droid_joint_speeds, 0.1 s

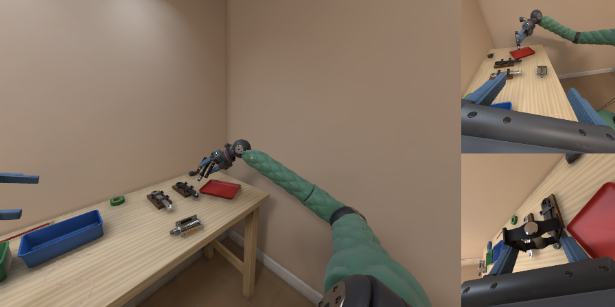R joints 20 68 2 109 -91 62 -143, 759 -541 960, 71 45 -55, -2 -76 -65, 70. L joints 68 40 -46 109 122 -64 129, 704 25 1075, -13 -93 -34, -94 23 -25, 110. Torso joints 478. Camera 126 -70 1283, 67 -68 -30, -71 -70 0

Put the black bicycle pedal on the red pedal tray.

[-0.11, -0.06, 0.17, -0.08, 0.07, 0.08, 1.08, 0.45, 0.01, 0.00, 0.00, 0.00, 0.00, 0.00, 0.01, 0.00, -0.003]
